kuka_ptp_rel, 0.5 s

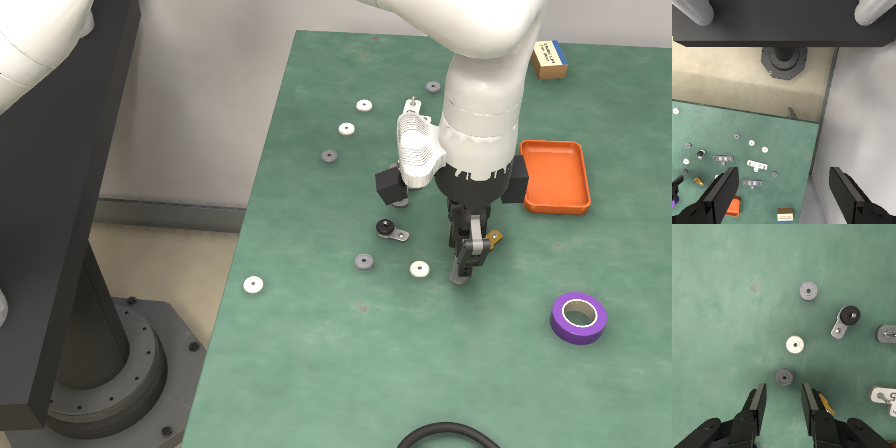R joints 17 58 60 57 -47 86 -150, 680 -387 59, 0 0 -100, 0 100 0, 37. L joints 39 31 0 41 0 108 141, 460 1 323, 0 0 -100, 0 100 0, 85. Camera 543 -953 730, 0 67 -74, 100 -3 -3

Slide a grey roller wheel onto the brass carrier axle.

R: PTP_REL {A1 0.49, A2 1.32, A3 0.85, A4 1.18, A5 -1.54, A6 -1.15, A7 0.96}
